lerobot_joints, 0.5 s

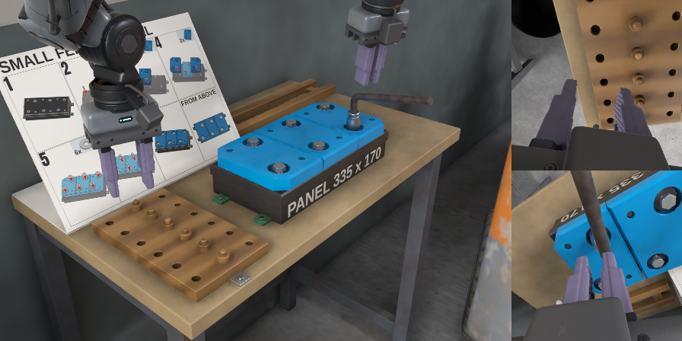R joints -23 32 -71 120 70 -69 -156, 100 -136 175, 13 -4 -99, 33 95 1, 13. L joints -20 48 -25 105 -48 -50 66, 205 315 112, 0 0 -100, -34 -94 0, 40. Torso joints 727. Base. Camera -400 700 511, 60 -64 -48, -74 -68 -1
{"right_j1.pos": -22.9, "right_j2.pos": 32.5, "right_j3.pos": -71.1, "right_j4.pos": 119.8, "right_j5.pos": 69.9, "right_j6.pos": -68.8, "right_j7.pos": -155.7, "right_grip.pos": 14, "left_j1.pos": -20.5, "left_j2.pos": 47.6, "left_j3.pos": -25.2, "left_j4.pos": 104.9, "left_j5.pos": -47.9, "left_j6.pos": -50.2, "left_j7.pos": 66.3, "left_grip.pos": 42, "t1.pos": 726.5, "forward.pos": 0.0, "left.pos": 0.0, "turn_left.pos": 0.0}

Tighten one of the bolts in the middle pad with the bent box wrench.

{"right_j1.pos": -20.0, "right_j2.pos": 32.4, "right_j3.pos": -74.1, "right_j4.pos": 118.7, "right_j5.pos": 73.2, "right_j6.pos": -68.4, "right_j7.pos": -157.5, "right_grip.pos": 43, "left_j1.pos": -20.4, "left_j2.pos": 47.5, "left_j3.pos": -25.3, "left_j4.pos": 104.7, "left_j5.pos": -47.8, "left_j6.pos": -50.2, "left_j7.pos": 66.2, "left_grip.pos": 42, "t1.pos": 727.3, "forward.pos": -0.1, "left.pos": 0.1, "turn_left.pos": 0.0}
